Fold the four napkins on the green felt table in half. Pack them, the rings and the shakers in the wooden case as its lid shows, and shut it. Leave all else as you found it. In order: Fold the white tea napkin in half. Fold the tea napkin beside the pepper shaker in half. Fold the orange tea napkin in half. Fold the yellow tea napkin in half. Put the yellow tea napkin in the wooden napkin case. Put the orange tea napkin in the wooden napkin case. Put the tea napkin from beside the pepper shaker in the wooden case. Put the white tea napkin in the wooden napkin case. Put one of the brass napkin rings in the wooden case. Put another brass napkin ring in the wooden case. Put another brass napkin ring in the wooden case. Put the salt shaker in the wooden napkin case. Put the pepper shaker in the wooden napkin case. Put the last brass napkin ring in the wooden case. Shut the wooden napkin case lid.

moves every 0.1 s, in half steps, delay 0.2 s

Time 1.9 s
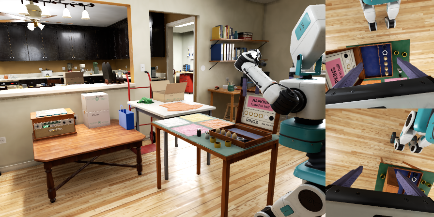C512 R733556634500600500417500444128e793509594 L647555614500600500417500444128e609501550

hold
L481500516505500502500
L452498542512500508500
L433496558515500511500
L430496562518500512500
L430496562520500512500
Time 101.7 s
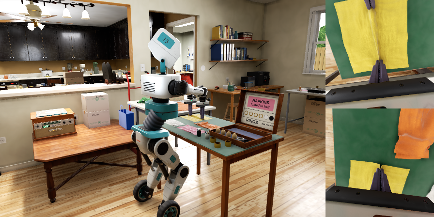C512 R594636771500600500414500449002e578559698 L570636812501600500414501449002e498546805

R497454497500500500500 L495452498
R494452496503502497500 L494452496501500497500
R491452493504502494500 L492452495504502494500
R489452494503500492500 L490452495505500492500
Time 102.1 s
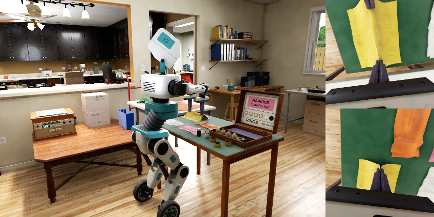C512 R593626770500600500414500449002e582553696 L569625811501600500414501449002e495540806

R492450495503500492500 L490452495505500492500
R493452494505500492500 L492452495505500492500
R492456495505500492500 L492454497503500492500
R494472496502500495500 L495472498503500497500
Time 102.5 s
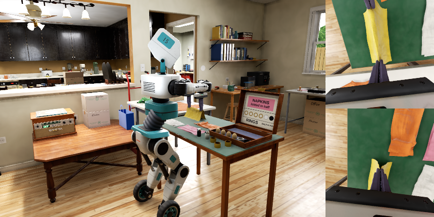C512 R591615769506600504414507449002e587548692 L567615810507600504414508449002e488535809

hold
L500502500500500500500
hold
hold
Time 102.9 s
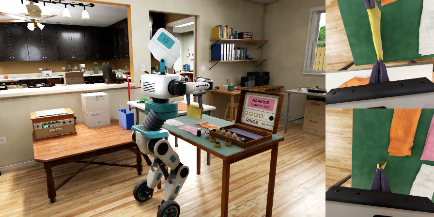C512 R590608768510599506414512450002e589545689 L566608809510599506415512449002e484532810

hold
hold
hold
hold
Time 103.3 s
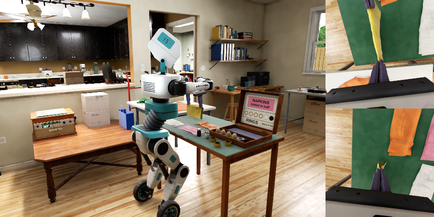C512 R590608768510599506414512450002e589545689 L566608809511599506415512449002e484532810

R494512496501500497500 L495510498501500497500
R489522494502500495500 L490522495502500495500
R488526492503500492500e509506490 L487528494504500494500
R488526492504500494500e510504487 L486526492504500494500
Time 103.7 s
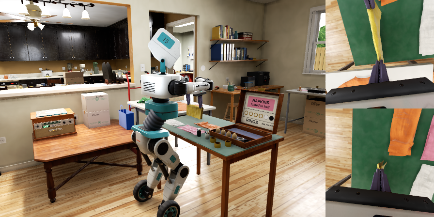C512 R589609768511599507415513450002e589546689 L565609809511599506415513450002e483532810

R485520489504500494500 L483520489504500494500
R480516486502500495500 L480516488504500494500
R478512487503500492500 L479512489503500492500
R478512487503500492500 L476512488503500492500
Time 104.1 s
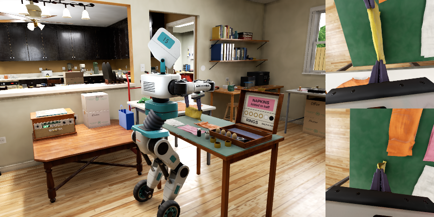C512 R586615766516598510415518450002e592547686 L562615807516598509415518450002e479534812

R478514487503500492500 L478512487504500494500e472498505
R478514487503500492500 L478514487504500494500
R477516485503500492500 L478516487505500492500
R477518485505500492500 L475520486507500491500
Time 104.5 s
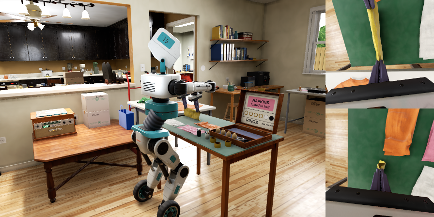C512 R581617764521597513417525451002e593548684 L557617804521597512417525451002e472535813

R477518485505500490500 L475520486506500489500
R477518485505500490500 L476518488506500489500
R475518486506500489500 L476518488506500489500
R477520485506500489500 L475518486505500492500
